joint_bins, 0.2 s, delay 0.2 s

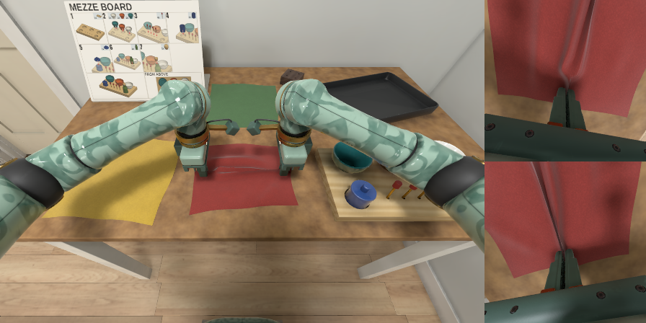R joints 76 26 -66 101 115 -132 24, 507 -109 14, 0 -1 -100, 100 2 0, 3. L joints 75 25 -65 101 115 -133 26, 503 103 14, -1 -1 -100, -100 -1 1, 2. Torso joints 214. Base. Head 0 52. Camera 198 0 440, 62 0 -78, 0 -100 0

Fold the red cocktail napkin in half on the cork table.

139 129 125 129 140 126 133 11 138 129 125 130 139 126 133 10 128 128 128 128 128 128
